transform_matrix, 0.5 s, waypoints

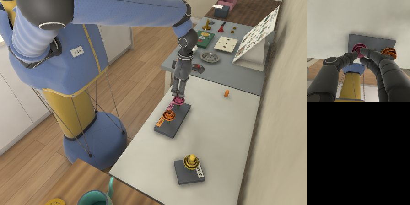R 735 -29 130, -1 0 -100, 6 -100 0, 4, tips 0 -13 177, 15 12 178, -15 14 178. Base. Camera 939 -704 749, -32 63 -70, 89 46 0
matrix: 0.998 0.057 -0.006 0.735 0.057 -0.998 -0.001 -0.029 -0.006 0.001 -1.000 0.130; gripper: 0.004; thumb: 0.000 -0.013 0.177; index: 0.015 0.012 0.178; middle: -0.015 0.014 0.178
base: 0.000 0.000 0.000

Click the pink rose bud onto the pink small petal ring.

matrix: 0.998 0.057 -0.006 0.735 0.057 -0.998 -0.002 -0.029 -0.006 0.001 -1.000 0.130; gripper: 0.023; thumb: 0.000 -0.024 0.177; index: 0.015 0.022 0.178; middle: -0.015 0.023 0.178
